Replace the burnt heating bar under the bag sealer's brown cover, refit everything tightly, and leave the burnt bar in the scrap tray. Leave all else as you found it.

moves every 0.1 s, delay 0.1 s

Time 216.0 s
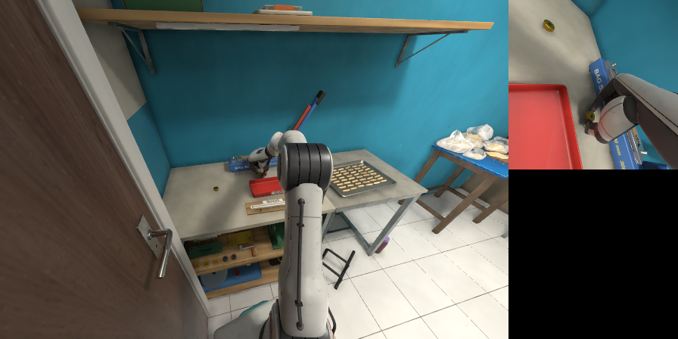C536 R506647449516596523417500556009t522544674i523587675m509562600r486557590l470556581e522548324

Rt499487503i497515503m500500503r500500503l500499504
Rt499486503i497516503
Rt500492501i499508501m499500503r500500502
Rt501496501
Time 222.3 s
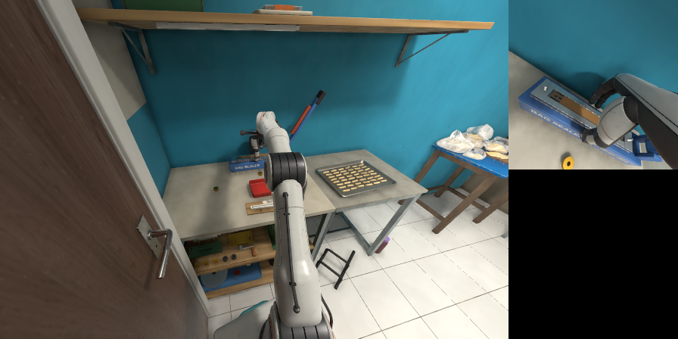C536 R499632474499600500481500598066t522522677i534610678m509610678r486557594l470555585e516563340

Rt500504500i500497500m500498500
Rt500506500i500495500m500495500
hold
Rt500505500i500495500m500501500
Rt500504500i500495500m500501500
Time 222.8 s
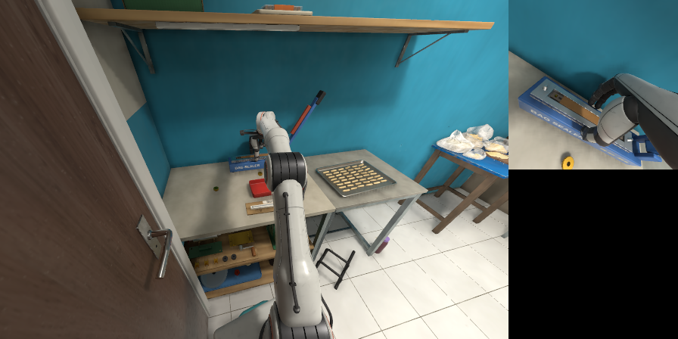C536 R499632474499600500481500598058t522527677i533605678m509609678r486557594l470555585e516563340

Rt500499500i500495500
Ri500495500
Ri500495500
Rt500501500i501500500m500499500
Rt500512498i500496499m500494499r500500498l501500498
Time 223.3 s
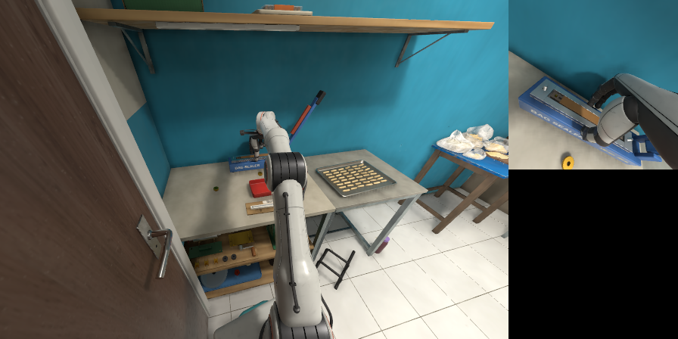C536 R499632474499600500481500598056t522527677i534599678m509610678r486557594l470555585e516563340

Rt501523495i499491497m499489497r500500496l501500496
Rt502531493i498486497m499485496r500500496
Rt502528494m499485496r500500496l501501496
Rt502528493i498485496m500483495r500500496l501501496
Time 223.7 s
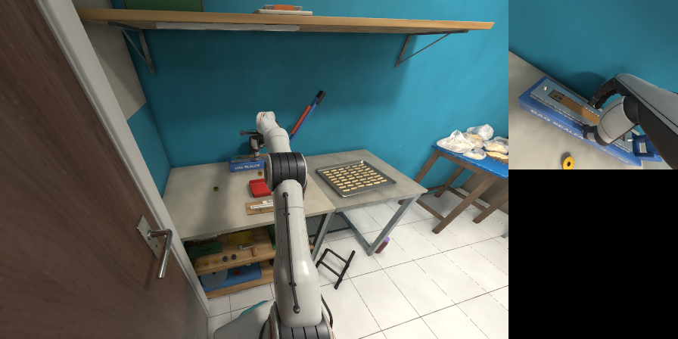C536 R499632474499600500481500598051t521531676i534599678m509609678r486557590l470555581e516563340

Ri498483496m500492498r500500496
Rr500501496l500501497
Rr500501496l500501497
Rr500501496l500501497
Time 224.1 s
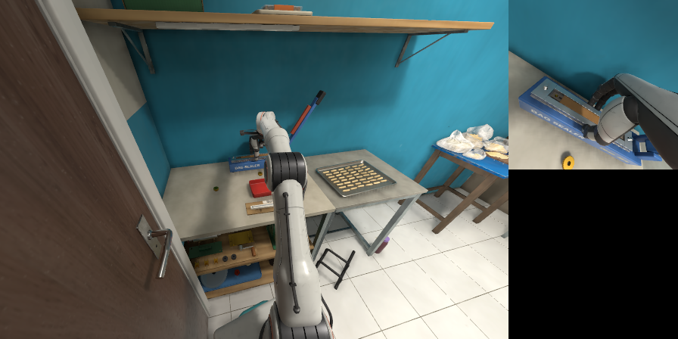C536 R499632474499600500481500598046t521532676i534599678m509600676r486557585l470557577e516563340

R500496499
R500492499m500494498r499501497l500501497
R500486499
R500482499
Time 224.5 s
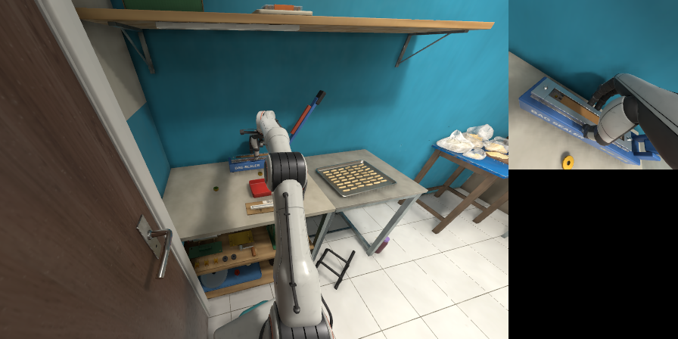C536 R499630474499600499481500598046t521533676i534599678m509601676r486558581l469558574e516563339

R500482500r500502499l500501499
R500485500
R500491499
Rt504526494m499492498r499502499
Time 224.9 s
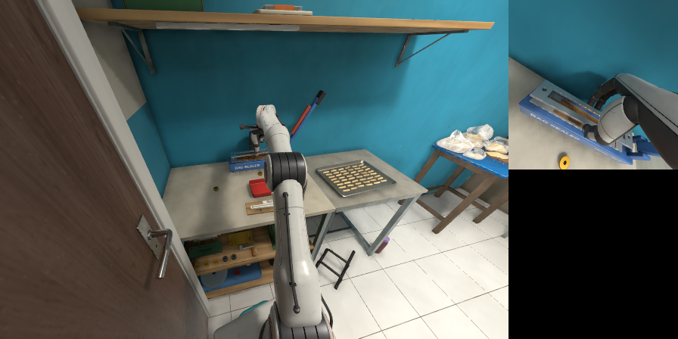C536 R499624474499600500481500598046t520533676i534600678m509601676r486560580l469559572e516563339

R500497499
hold
hold
hold
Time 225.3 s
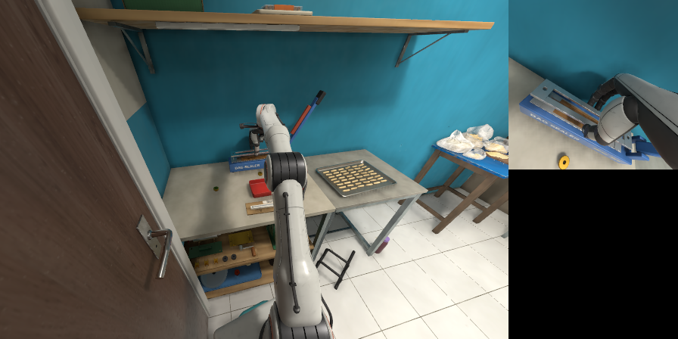C536 R499623474499600500481500598046t520533676i534600678m508601676r485561579l469560572e516563340

hold
R497493493500499500500
R493489486500497500500
R487494474501495500500
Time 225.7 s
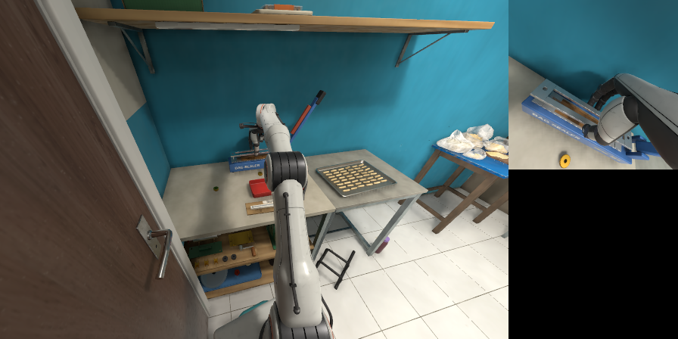C537 R499623473499600499480501598046t520533676i534600678m508601676r485561579l469560572e516562339

R482506464500493500500
R477512456500492500500
R476512454500492500500
R475512453499491500500t505526494
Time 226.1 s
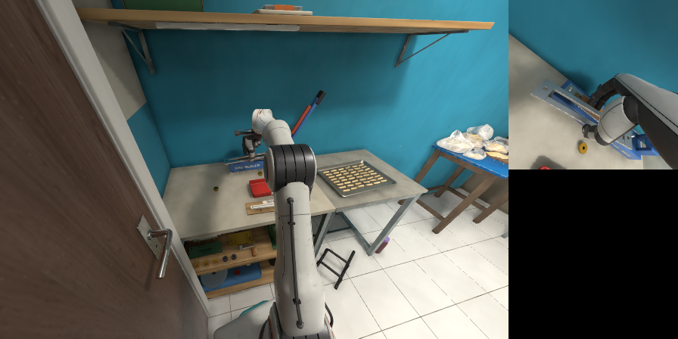C536 R490625457500600501469499595046t520533676i534600678m508601676r485561579l469560572e515550326

R476514454499491500500
R477520457499491500500
R481527463498493500500
R488529478498496501500
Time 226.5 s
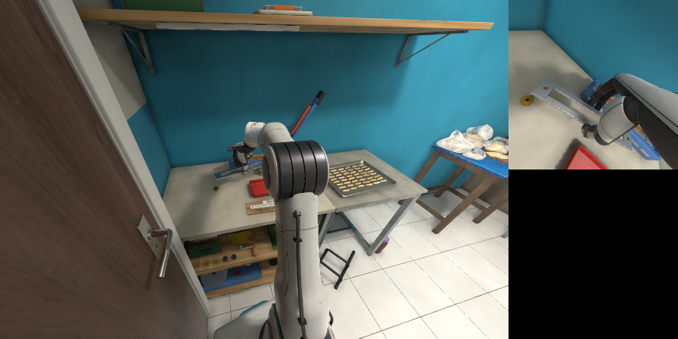C536 R479633438500600501457499590046t522533676i534600678m508601676r485561579l469560572e513541313

R495528490499498501500
R500520497
R501511499
R501503499
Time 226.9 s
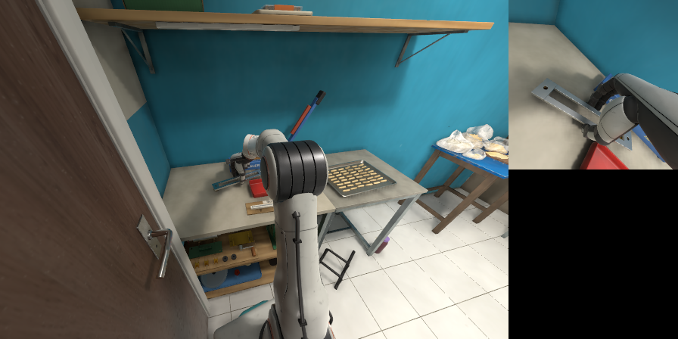C536 R477644434500600500455500589046t522533676i534600678m508601676r485561579l469560572e513541312

R500500499
hold
hold
hold
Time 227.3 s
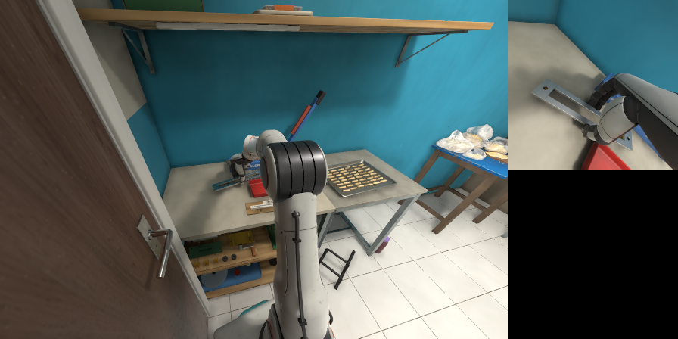C536 R477645434499600500455500589046t522533676i534600678m508601676r485561579l469560572e513541312

hold
R501499500
R501500500
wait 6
R501500499t501513497i499491498m500496499
Rt501500500i500499500m500499500
Rt500499500i500501500m500501500
Rt500499500i500502500m500502500
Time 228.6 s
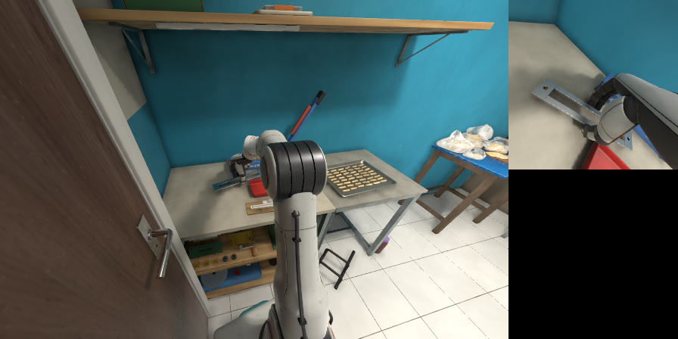C536 R477645434499600500455500589047t522532676i534600678m509601676r485561579l469560572e513542313

Rt500499500i500503500m500503500
Rt500498500i500503500m500503500
Rt500492500i500509500m500508501r500497504l501498504
Ri500507500r501496505l500498504
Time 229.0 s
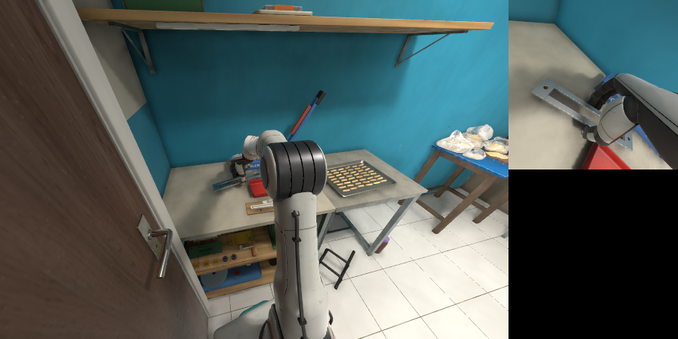C536 R477645434499600499455500589053t522530676i534603678m509604676r485561579l469560572e513542313

Rt500495500m500504501r500497510l501497508
Rr500499507l500499505
Rr500499505l501500505
Rr500500503l501500502
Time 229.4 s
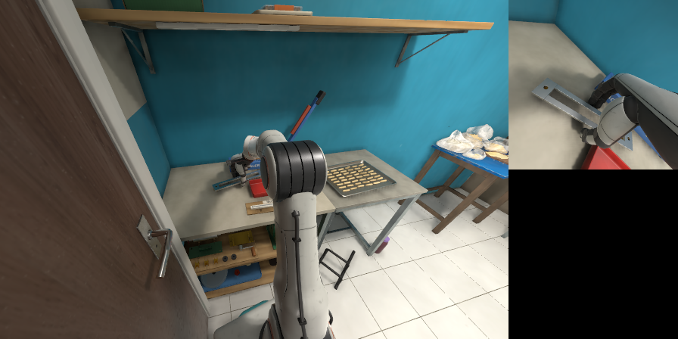C536 R477645434499600500455500589066t522523676i534610678m509610678r486557589l469556580e513542313

Rr500500503l501500502
Rm500501500r500500503l500500502
Rl500500502
R500495499
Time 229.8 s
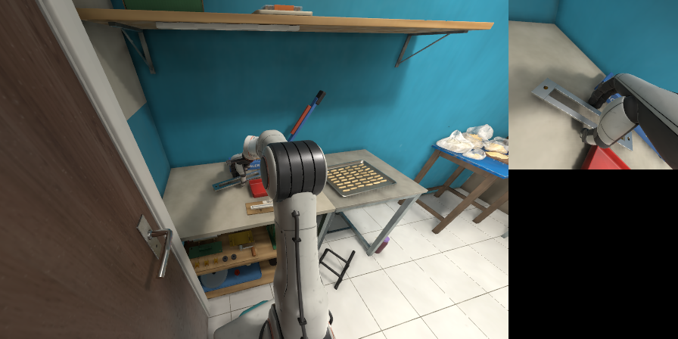C536 R477645434499600500455500589066t522523676i534610678m509610678r486557593l469557583e513542313

R501487499r500500501l501499501
R504479497l501499501
R509476494
R514481492
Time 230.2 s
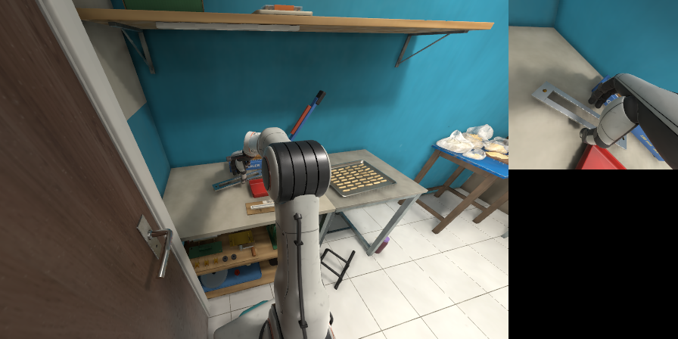C536 R478639433499600500455500589066t522523676i534610678m509611678r486557594l470556584e513540311

R516493491
R512502493
R506502496
hold
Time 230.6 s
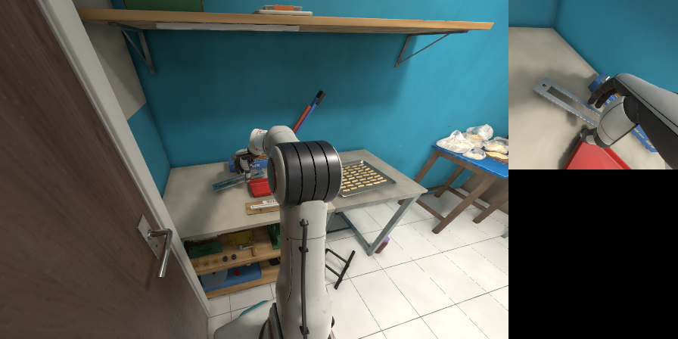C536 R483637430499600500455500589066t522523676i534610678m509611678r486557594l470555584e515538306

hold
hold
Rt499499500i499502500m500499500
Rt499491502i497511502m499486495
Rt499477502i493525502m498464472
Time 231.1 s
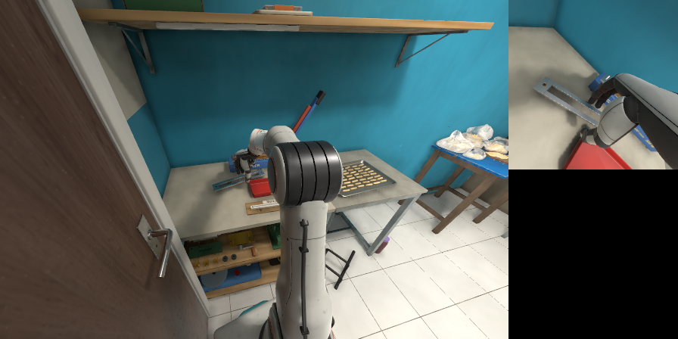C536 R484637430499600500455500589067t521522676i533611678m509610678r486557594l470555584e515538306

Rt501472500i492527499m499455445
Rt501472497i492524496m501469438
Ri494515496m502488459
Rm501497486
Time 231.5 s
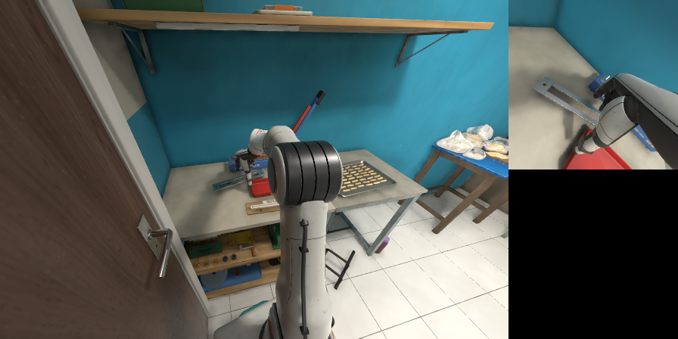C536 R483637430499600500455500589092t522489677i524644678m508563616r486557594l470555584e515538306

Rm501499495
Rm500500497
hold
R501494501t500509502i500495502
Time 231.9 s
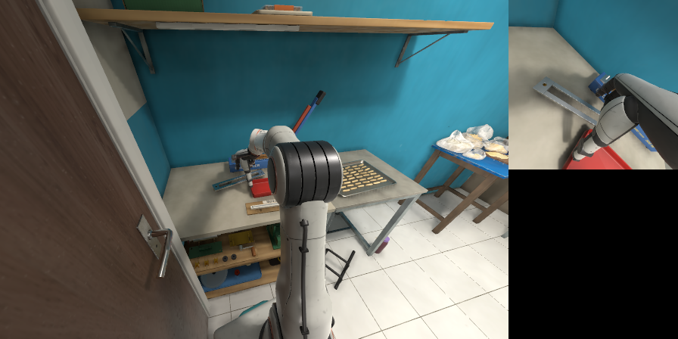C536 R483637430499600500455500589099t521485675i522649676m509562606r486557594l470555584e515538306

R501484502t500511501i500489502
R505477510500502500500t500513501i500489502
R509477524500504500500t500511500i500491500
R513483536500506500500t500511500i500496498
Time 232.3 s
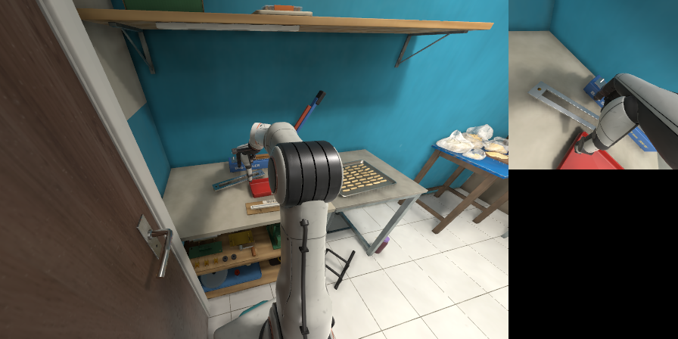C536 R485630434499600500457500590079t522497677i522633681m509562606r486557594l470555584e515538307

R516487542500508500500t500511500
R517489544501508500500t500511500i500495499
R517489545501508500500t499511500i499490500
R516489545501508499500t499510500i499489500
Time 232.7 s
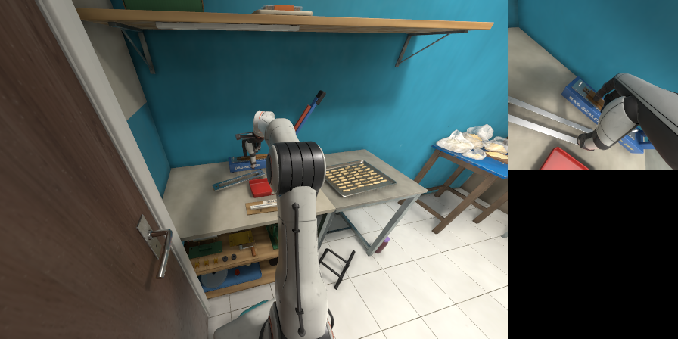C536 R492624452499600499467501594063t522511677i522628678m509562606r486557594l470555584e516545319

R516489545502508499500t500508498i500489500
R515496541502508500500t500508493i500490497
R512506532502506500500t500509485i500489490
R507513520501504500500t501508485i501488482
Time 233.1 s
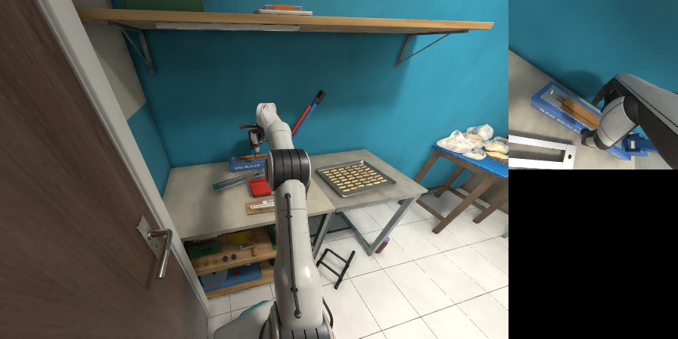C536 R499622471500600499478501598043t521523673i521613677m509562606r486557594l470555584e516558335

R503513509t500503493i502489482
R501509501t502505491i502490488
Rt502510494i502490496
Rt502512494i501494499
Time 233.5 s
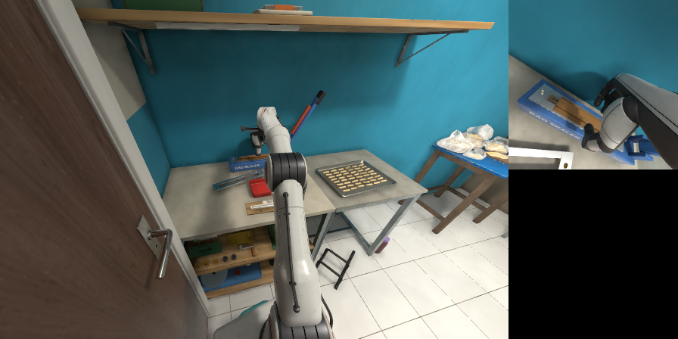C536 R500627474499600499481501598030t522529661i523599657m509562606r486557594l470555584e516563340

Ri501495500
Ri500496500
Rt500502500
Rt500499499i500498499m500500499r500500499
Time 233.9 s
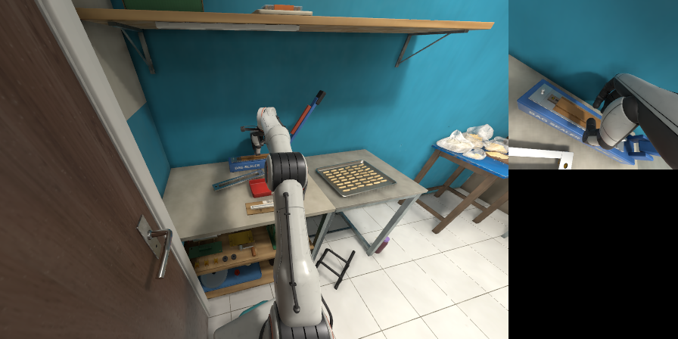C536 R500627474500600500481500598014t524541655i524592657m509562606r486557594l470555584e516563340

Rt500506497i501493496m500500496r500501497l500500497
R500499499t500499500i500499500m500500501r500501500l501500500
Rt501504499i501495499m500500499r500500499l500500499
Rt500498502i499503502m500500503r500500502l500500502
hold
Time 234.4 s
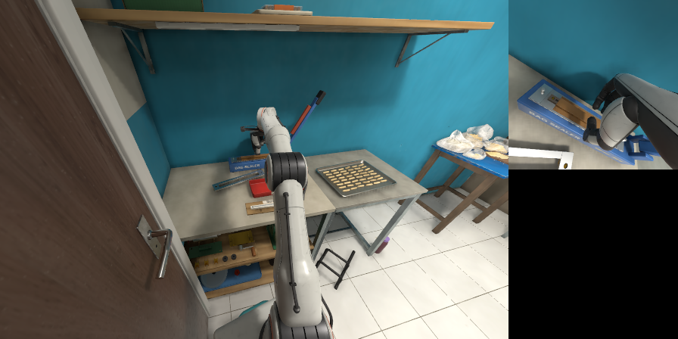C536 R500627474500600500481500598010t524543654i525589656m509561604r486557593l470555584e516563340

hold
Ri500501500
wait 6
R500500499
R500503500
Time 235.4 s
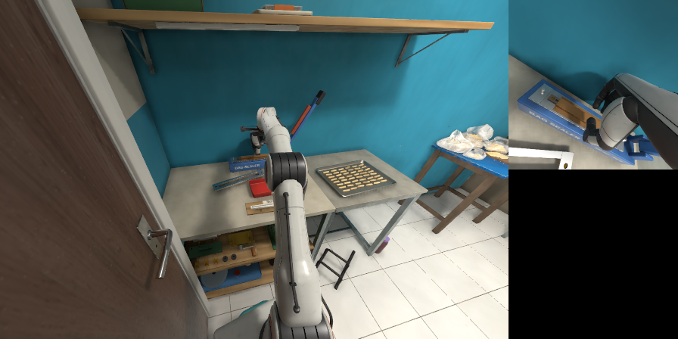C536 R500627474500600500481500598012t524542655i525590656m509561606r486557594l469556585e516563340

R499505500
R499505500501500499500
R500504499
R500504499
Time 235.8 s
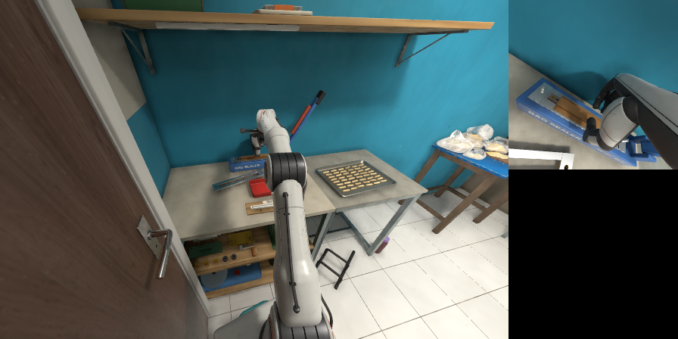C536 R500629475501600500480500598012t524542655i525590656m509561606r486557594l469556585e516563340

R500504499
R500505499
R500505499
R500505499
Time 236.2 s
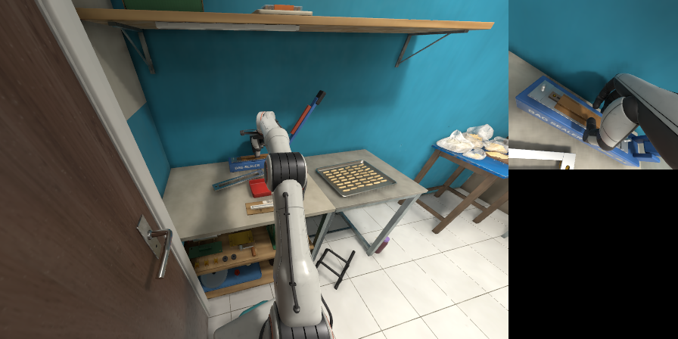C536 R500632475501600501480500598012t524542655i525590656m509561606r486557594l469556585e516563340

R500504499
R500504499
R500505499
R500505499
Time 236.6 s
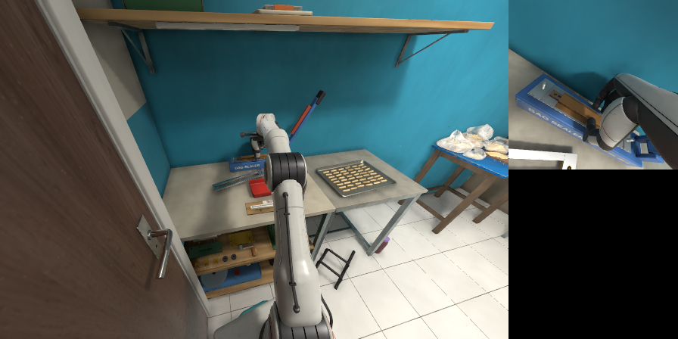C536 R500634475501600501481500598012t524542655i525590656m509561606r486557594l469556585e516563340

R500504499
R500504499
R500505499t500501499
R500499499
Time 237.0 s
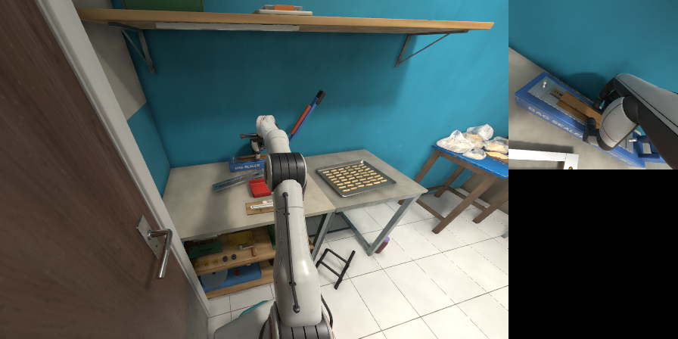C536 R500636475501600501481499598012t524542655i525590656m509561606r486557594l469556585e516563340

hold
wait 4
Ri500497500
Ri500496500
Rt501500500i500496500
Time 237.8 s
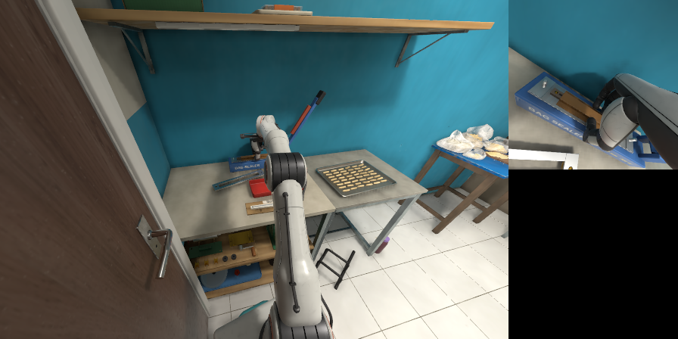C536 R500636475501600501481499598012t524542654i525589656m509561606r486557594l469556585e516563340

R500500499i500496500
Ri500496500
Ri501496500
R500501499i501496500
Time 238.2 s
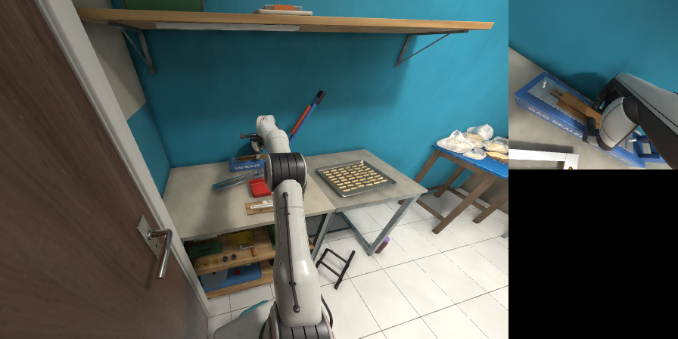C536 R500636475501600501481499598010t525542655i525585656m509561606r486557594l469556585e516563340

Rt499500500i500496500
Rt500502500i499500500
Rt500508498i500497498m500501497r500500497l501500498
Rt501512496i501493496m500499495r500500496l501501496
R500500499t501514495i502489495m500500495r500500496
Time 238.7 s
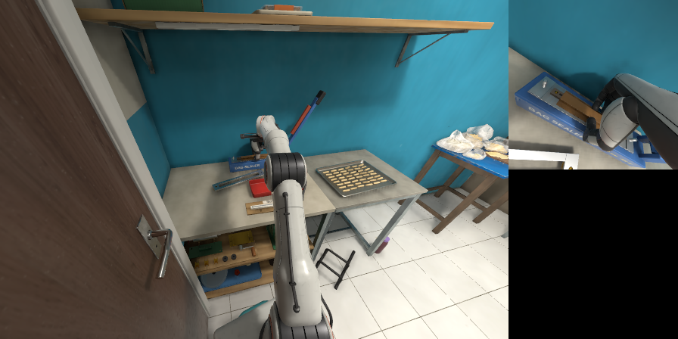C536 R500636475500600501481499598008t524543654i526583656m509562605r486557594l470556584e516563340

Rm500500495r500500496l501501496
Rm500500495r500500496l501501497
Ri502489495m500500496r500500496l501501497
Rt502513495m500500496r500501496l500501497
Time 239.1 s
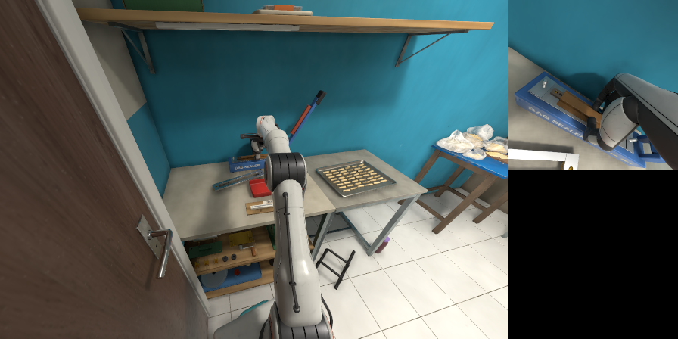C536 R500636475500600501481499598006t524544654i526582656m509561597r486557587l470557579e516563340

Rm500500496r500501496l500500497
Rm500500496r500501496l500501497
Rm500501496r499501496l500501497
R500498499
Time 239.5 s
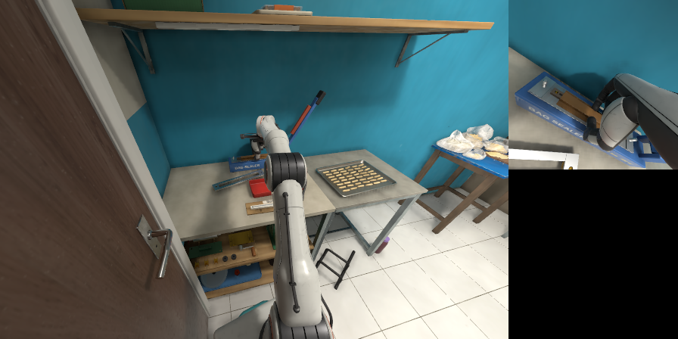C536 R500636475500600501480499598006t524544654i526582656m509562592r486558583l470558575e516563340

R500494499m500502498r499502498l500501498
R499489499
R496479498
R488474496m500501499r500502499
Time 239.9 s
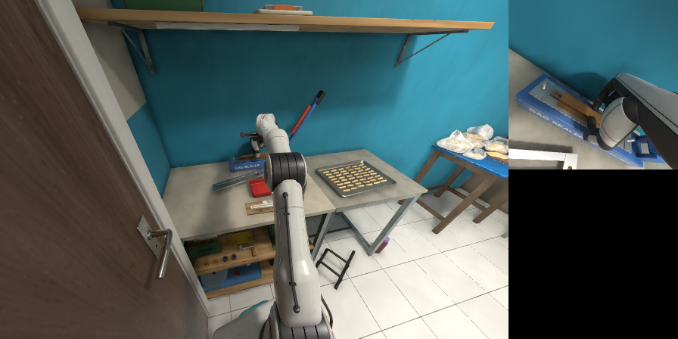C536 R499633475500600500481500598007t525545654i526583656m509564590r486560580l469559573e516563340

R472479492
R457489488
R449495486
R449496486
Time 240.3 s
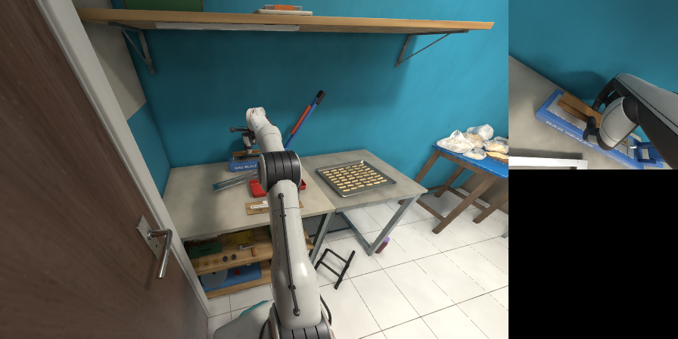C536 R485626472500600501481499598007t525545654i526583656m509564589r486561580l469559572e512561337

R451496487
R450496487
R449497486
R450498486
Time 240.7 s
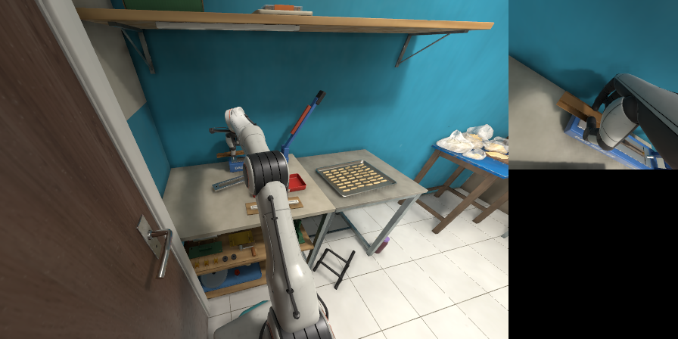C536 R463625466501600501481499598007t525545654i526583656m509564589r486561580l469559572e503560335

R451502487
R452509487
R456519488
R463528490
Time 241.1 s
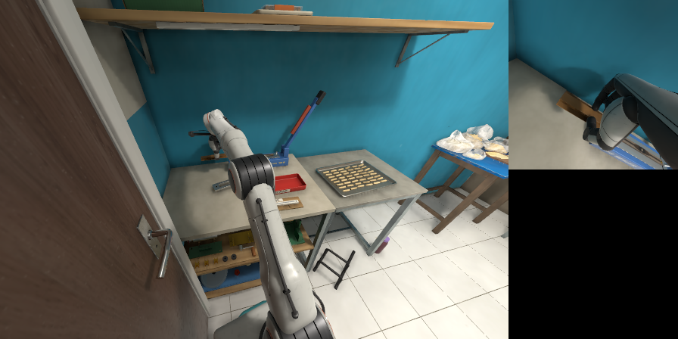C536 R442628461501600501481500598007t525545654i526583656m509564589r486561580l469559572e494562334

R473538493
R483542495
R492538497
R497530498
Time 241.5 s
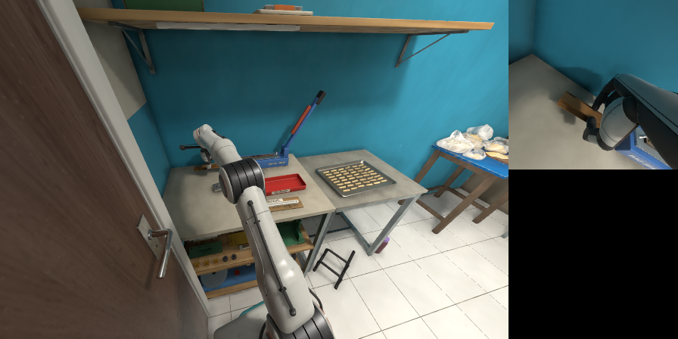C536 R431644458501600500480500598007t525545654i526583656m509564589r486561580l469559572e488566335

R501519500
R502509500
R502503500
R501500499
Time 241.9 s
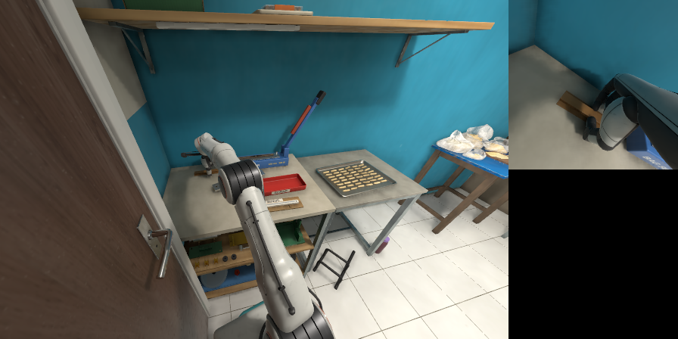C536 R431652459501600501480499598007t525545654i526583656m509564589r486561580l469559572e487568336

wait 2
Rt501509497i502492496
Rt500503499i500497499
Rt500499500i500501500
Rt500498500
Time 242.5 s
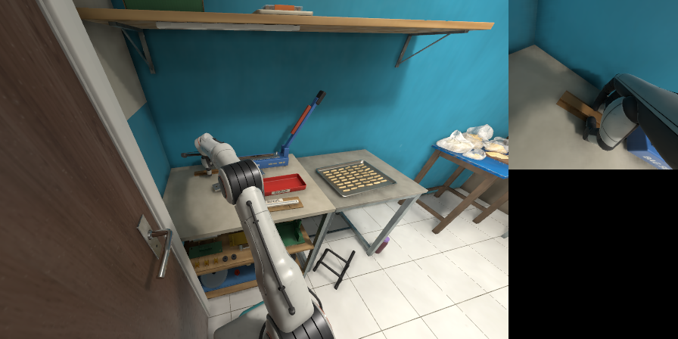C536 R431652459501600501480499598008t525545654i526583656m509564589r486561580l469559572e487568336

Rt500498500i500502500
Rt500498500i499502500
Rt500497500i499504500
hold
Rt500499500
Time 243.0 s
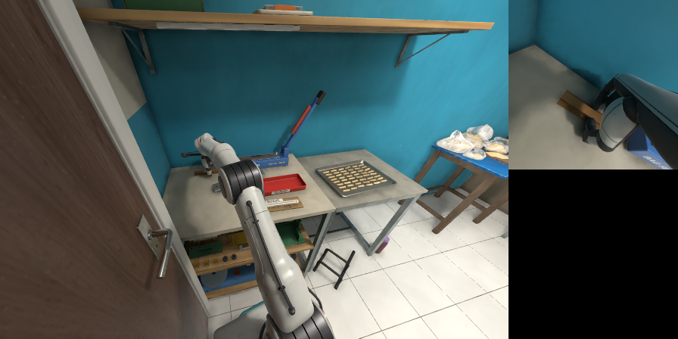C536 R431652459501600501480499598014t525541655i525587656m509564589r486561580l469559572e487568336

Rt500502500i500502500
Rt500502500
hold
Ri500499500r501500500l499500500
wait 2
R501488499r499500500l501500500
R502475500l501500500
